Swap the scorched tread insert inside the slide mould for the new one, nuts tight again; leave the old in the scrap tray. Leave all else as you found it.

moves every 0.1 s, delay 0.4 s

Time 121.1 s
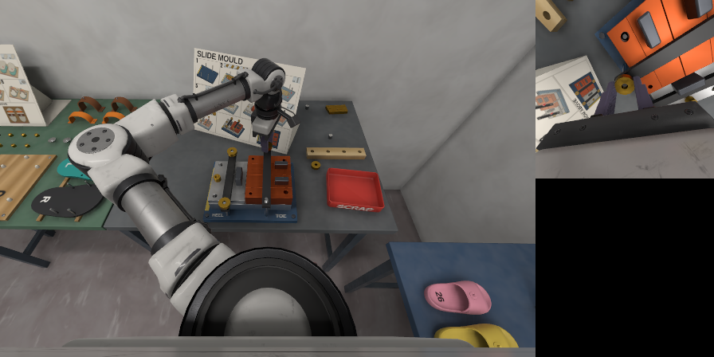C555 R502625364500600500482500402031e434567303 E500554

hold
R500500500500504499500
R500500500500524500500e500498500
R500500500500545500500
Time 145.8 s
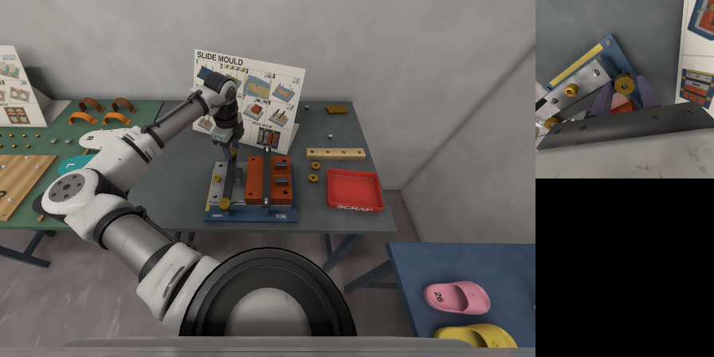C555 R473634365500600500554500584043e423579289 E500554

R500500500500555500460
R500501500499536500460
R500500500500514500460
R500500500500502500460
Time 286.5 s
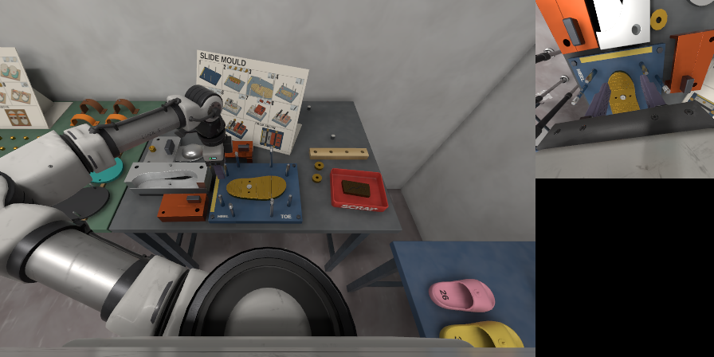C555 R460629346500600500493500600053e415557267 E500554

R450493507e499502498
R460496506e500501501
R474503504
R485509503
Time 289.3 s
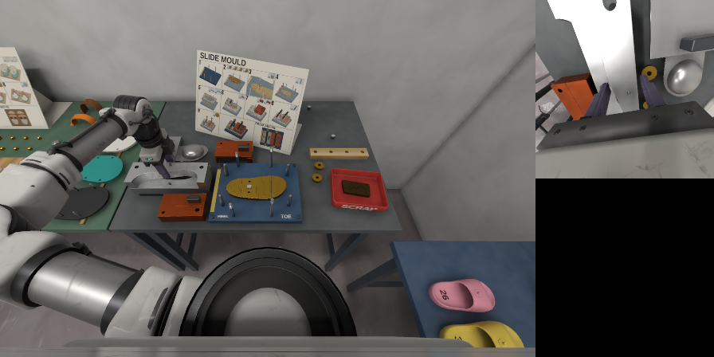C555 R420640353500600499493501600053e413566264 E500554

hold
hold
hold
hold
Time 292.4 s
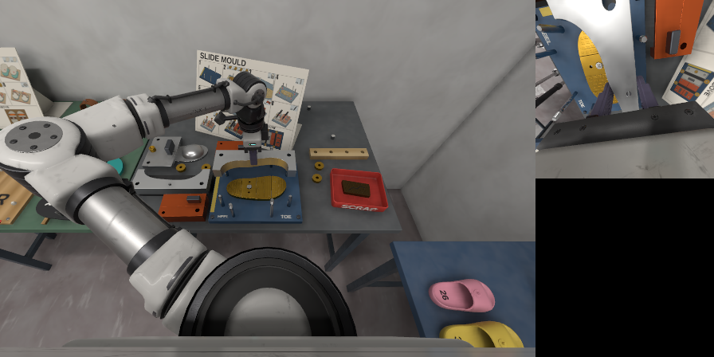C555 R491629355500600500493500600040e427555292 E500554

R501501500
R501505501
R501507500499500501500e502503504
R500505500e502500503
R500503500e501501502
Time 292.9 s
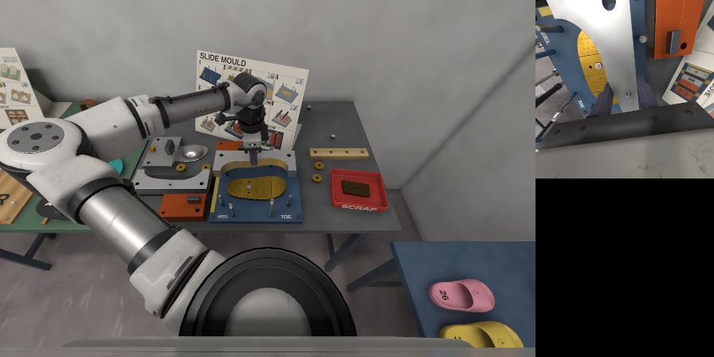C555 R491629355500600500493500600040e427556292 E500554

R500502500e500500500
hold
R500498499
hold
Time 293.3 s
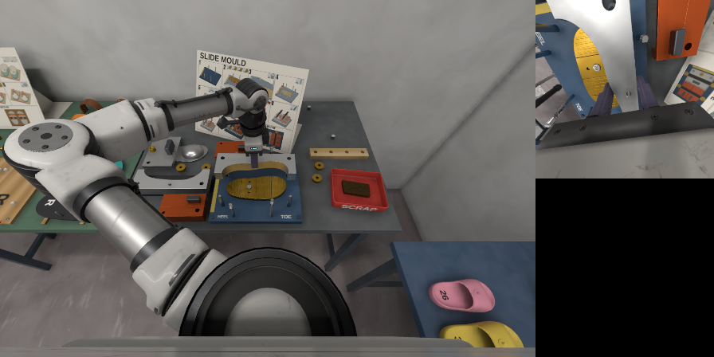C555 R491633355499600499493501600040e428557293 E500554

hold
R500505500
R500514500
R500519500e500510503
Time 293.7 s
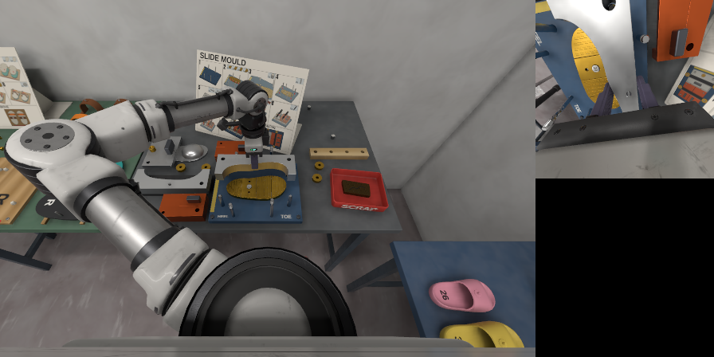C555 R491634355499600499493501600040e428557293 E500554

R500517499e500510503
R501513499e500507502
R501509499e501503502
R500506500e501504502
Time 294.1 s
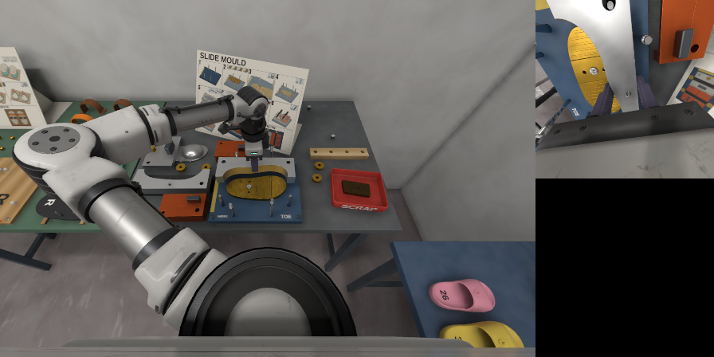C555 R491640355499600499493501600040e428561294 E500554

R500503500e500503501
R500501500e500500500
Re500499500
R500499500500500500500
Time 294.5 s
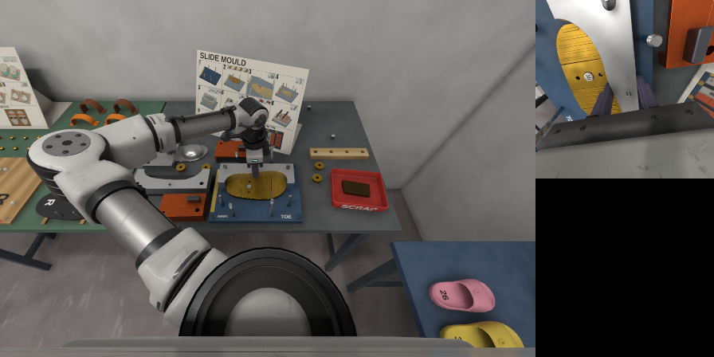C555 R491646355499600499493501600040e428564295 E500554

hold
R500502500500500500513
hold
hold
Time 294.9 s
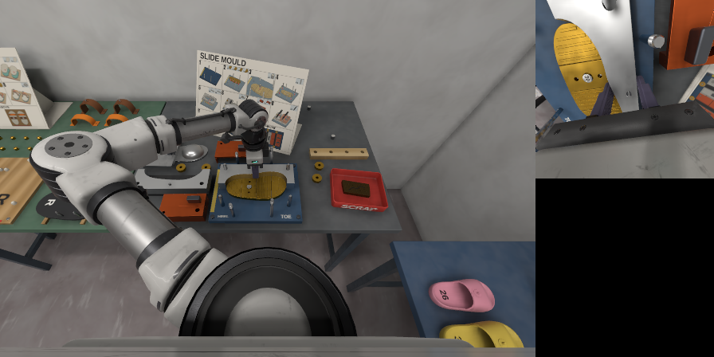C555 R491647355499600500493500600040e428565295 E500554

hold
hold
hold
R500489499
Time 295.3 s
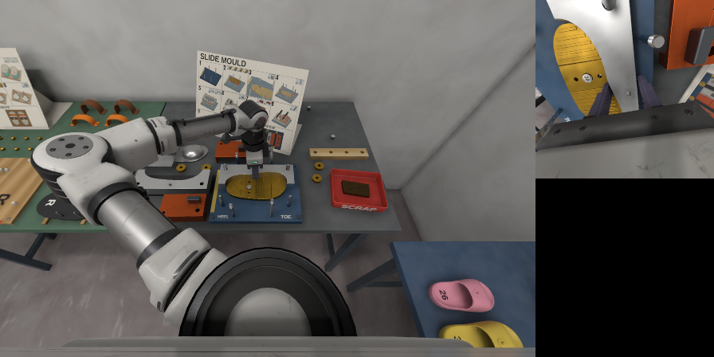C555 R491647356499600500493500600052e428565295 E500554

R498475499500500500495e499484495
R491461499e496476488
R482456497500501499500e492478481
R465466493e484485469
R449481490500502500500e480492461
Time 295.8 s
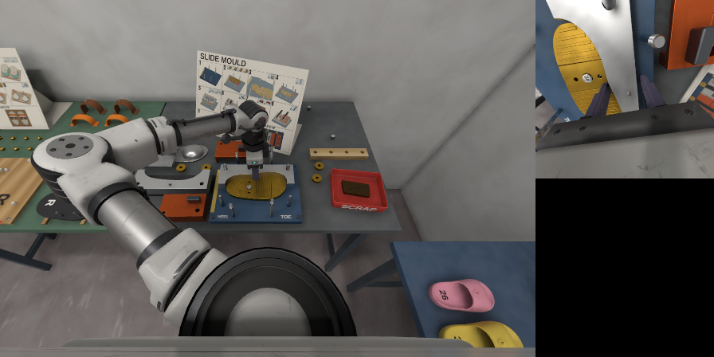C555 R491644355499600500493500600053e427562294 E500554

R439495488500502500500e479499457
R435502487500503500500e481502457
R434505487499503500500e484504460
R434505487e487506463
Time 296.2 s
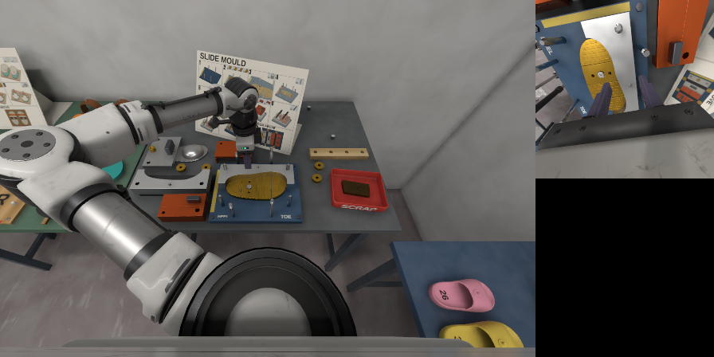C555 R481629354500600500494500600048e422555283 E500554

R434505487500502500500e490506466
R435504487500503501500e492506469
R441504488e494506475
R449504490500502501500e496505481
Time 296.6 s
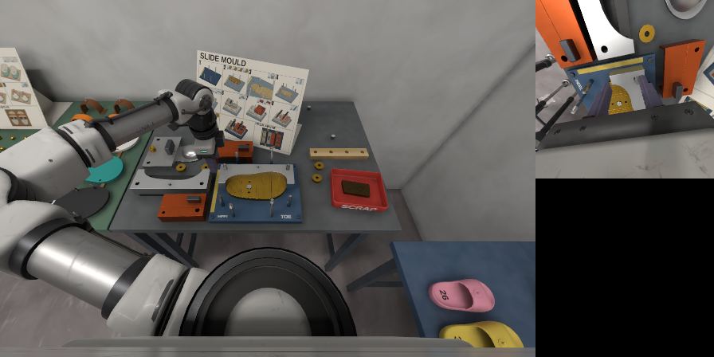C555 R454630349501600500499500600048e414557266 E500554

R463508493e497507487
R477511495500501500500e498508494
R489512498e499505498
R496511499
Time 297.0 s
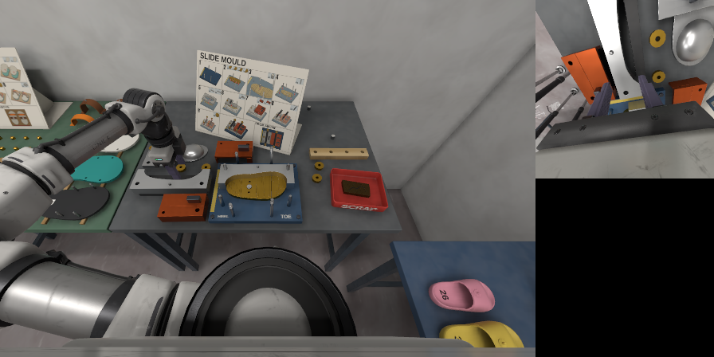C555 R428632344500600500502500600048e412560255 E500554

R500508500
R501505500
hold
hold
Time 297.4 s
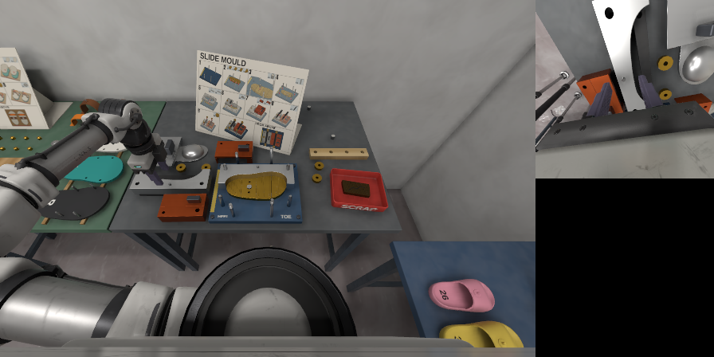C555 R419636343501600500503500600048e411562253 E500554

hold
hold
R500508500
R499516500
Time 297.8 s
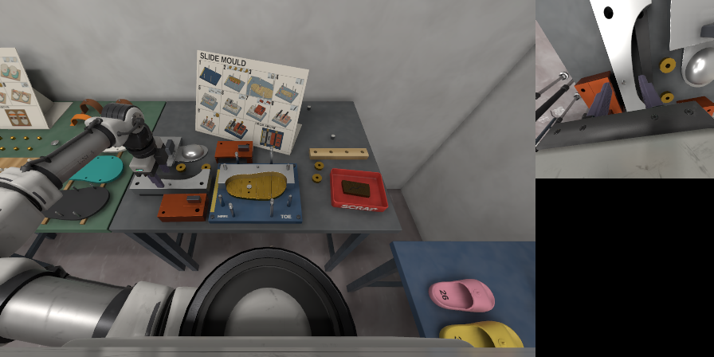C555 R420638343500600500503500600048e411563253 E500554

R499522500
R500522500
R501519499
R500513499
R500506500
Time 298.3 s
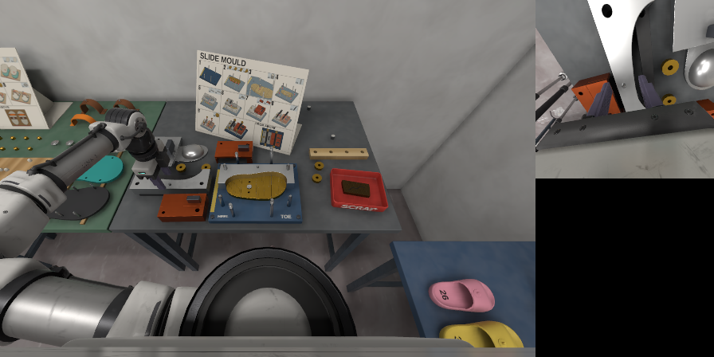C555 R419643343500600500503500600048e411566254 E500554

hold
hold
R500500500500500500460
R500500500500500500460
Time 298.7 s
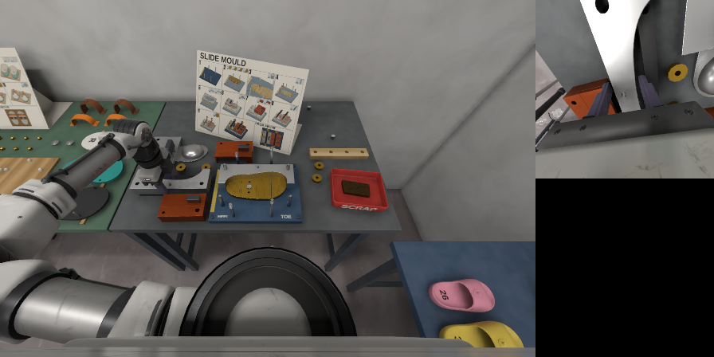C555 R420649342500600500503500600048e410569254 E500554

R500500500500500500460
hold
R500500499500500500463
Re500497500
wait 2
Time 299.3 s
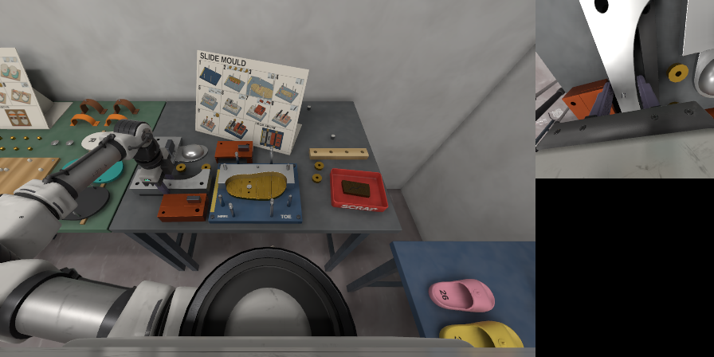C555 R420649342500600500503500600037e410570254 E500554

hold
hold
hold
R500489500
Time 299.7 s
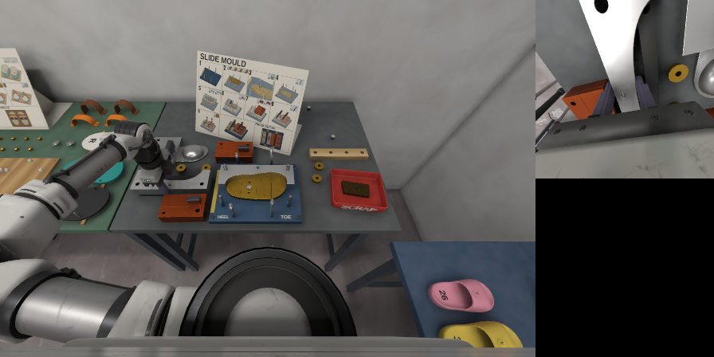C555 R420650342500600500503500600037e410570254 E500554

R501476500
R506458500e502476496
R516445497e503470494
R532449493e504471494
R546462490e504477496
R555477487e503483497
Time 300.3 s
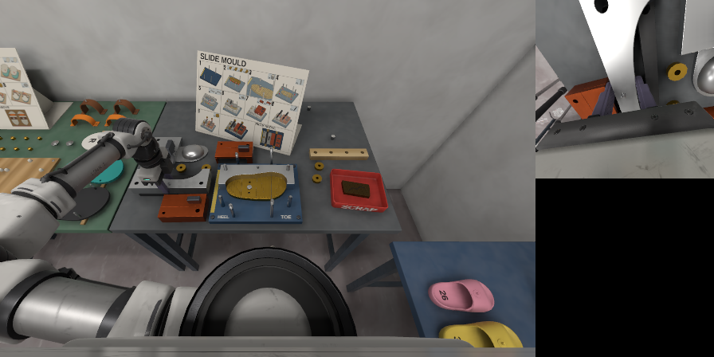C555 R420644342500600499503501600037e411565253 E500554

R558484486e503486501
R560487486e504488507
R560487486e505488511
R560487487e506487515
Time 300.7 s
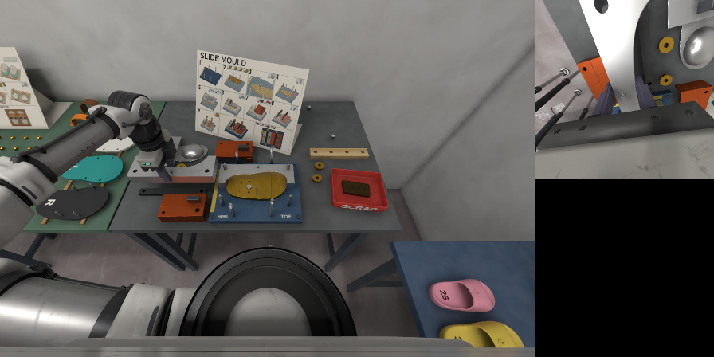C555 R434627339500600500503500600037e412555251 E500554

R560488486e507487519
R559488486e508489523
R557488487e510488526
R549491489e510491526
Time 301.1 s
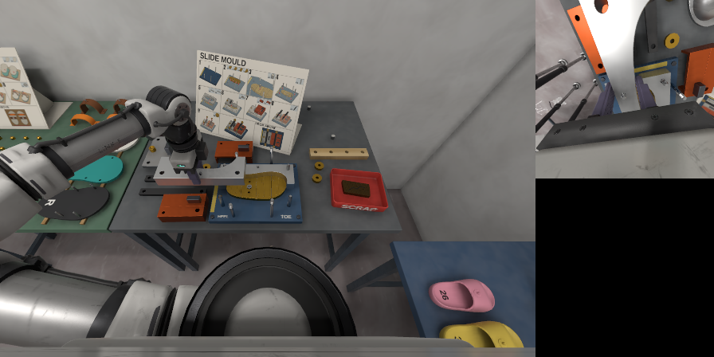C555 R458622332500600499503501600037e414550255 E500554

R538498492e505504523
R523510495e499522519
R511521498e497525513
R504520499e498516507
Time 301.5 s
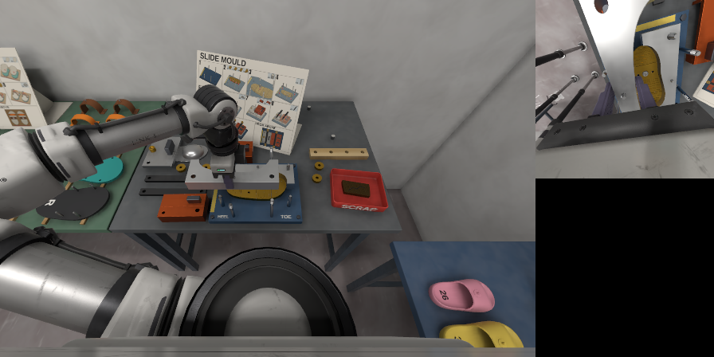C555 R482619326499600499503501600037e418545266 E500554

R502512500e499507503
R501503500e499503500
R500500500e500501499
Re500500499
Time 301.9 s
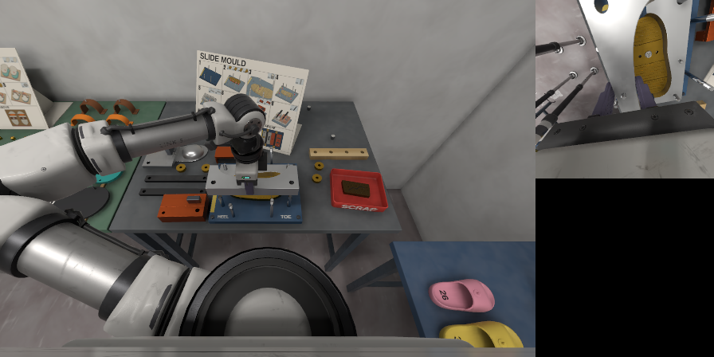C555 R490626324500600499503501600037e418553272 E500554

hold
hold
hold
R500501500501500500500
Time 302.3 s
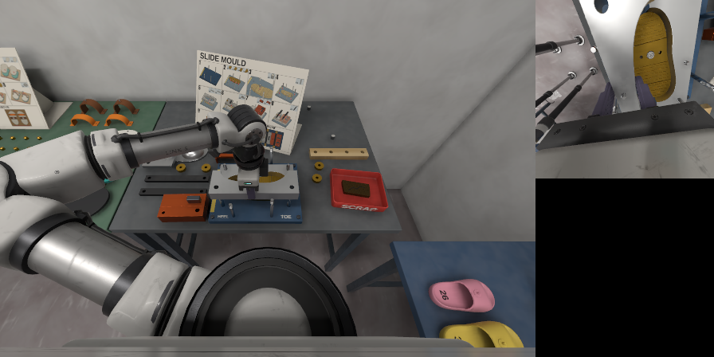C555 R490629324500600499503501600037e417554273 E500554

R500505499501501501500
R500507499
R501506500
R501504500e500502501
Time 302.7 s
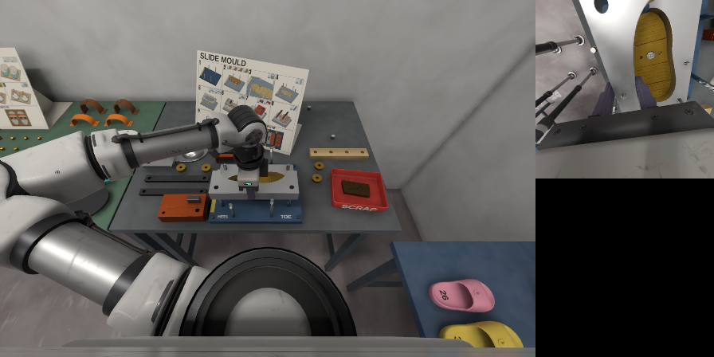C555 R490629324500600500503500600037e417554273 E500554

R500503499e500501500
Re500500499
hold
hold
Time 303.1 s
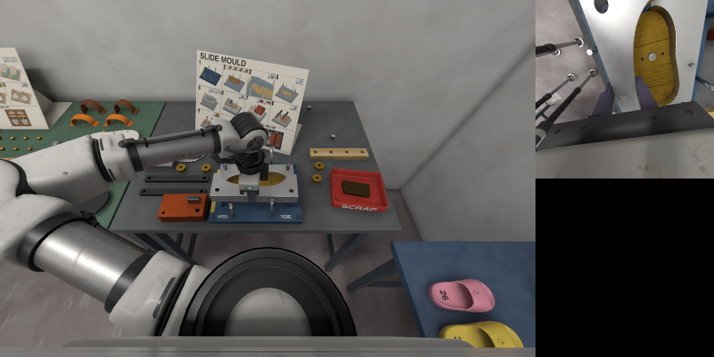C555 R490633324499600500504500600037e418556274 E500554

R500505500
R500514500e500508503
R501519500e501508505
R501518500e500508504
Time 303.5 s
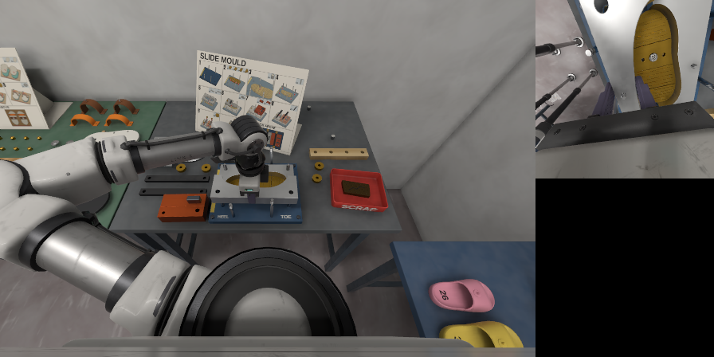C555 R490634324499600500504500600037e417557274 E500554

R500513499e500508502
R500508499e500506501
R500505499e501504501
R500504500e500503501
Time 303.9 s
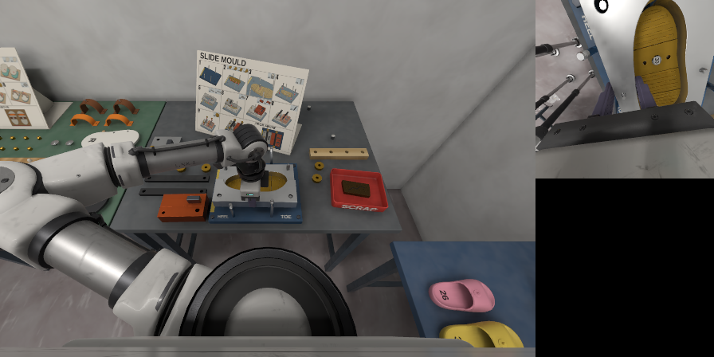C555 R490642324499600500504500600037e418560276 E500554

R500502499e500501500
Re501499501
hold
hold
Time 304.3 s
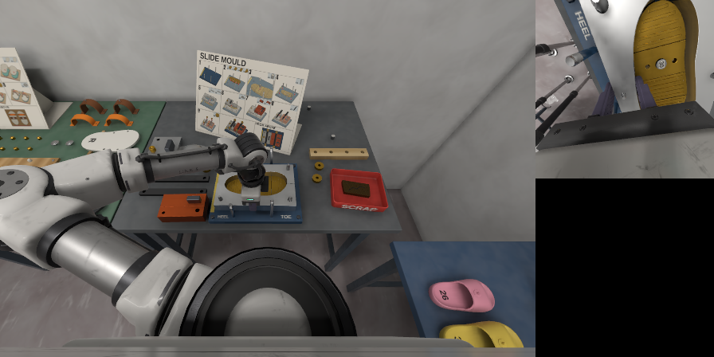C555 R490647324499600500504500600037e417563277 E500554

R500501499500500501512
hold
hold
hold
R500501500
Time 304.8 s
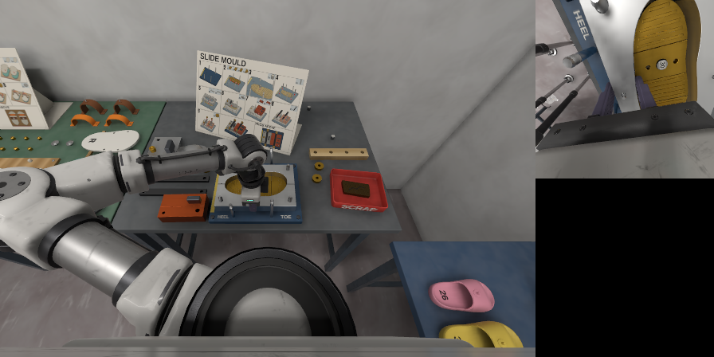C555 R490647324499600500503500600037e417563277 E500554

hold
hold
hold
R500489500
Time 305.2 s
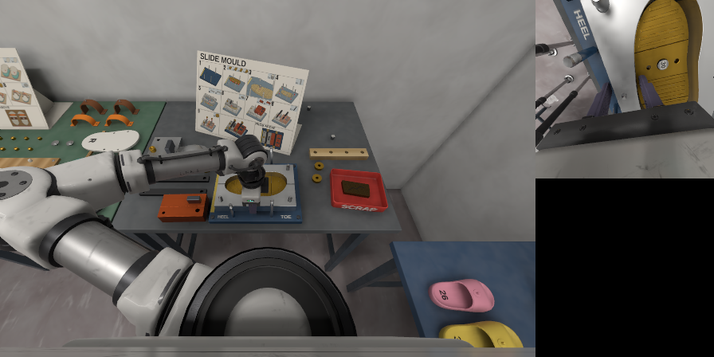C555 R491647324499600500503500600049e418563277 E500554

R499478500500500499487
R496467502500498499500e498482488
R492463506500495499500e498480486
R480471515500489499500e499484486
R468485524500482499500
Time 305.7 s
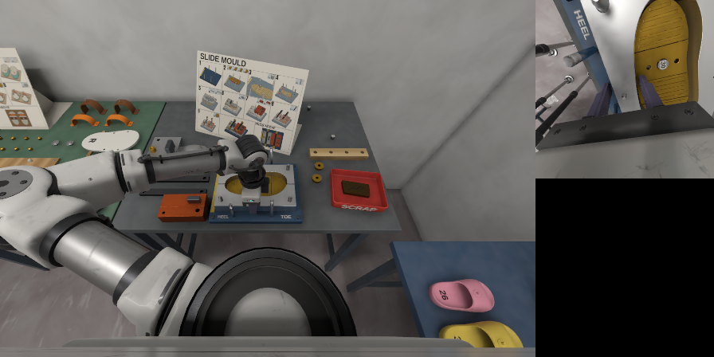C555 R491645324499600500503500600049e417561276 E500554

R457495532500476500500
R452499536500473500500
R449501537500472500500e499502498
R448501537500471500500e501501503
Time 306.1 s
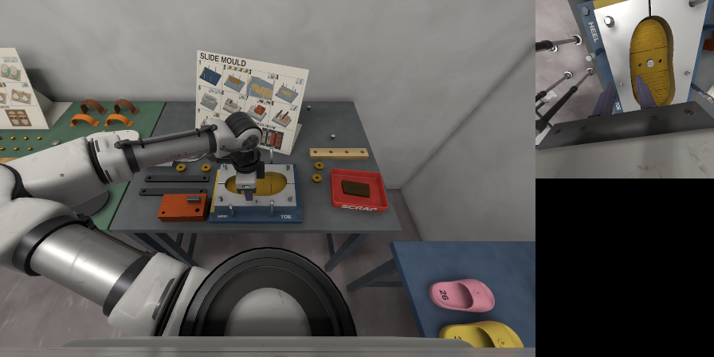C555 R485632329500600500492500600036e416555270 E500554

R448501538500471501500e502503508
R449501538501471501500e503505512
R449501538501471501500e504505514
R449501538501471500500e506505519
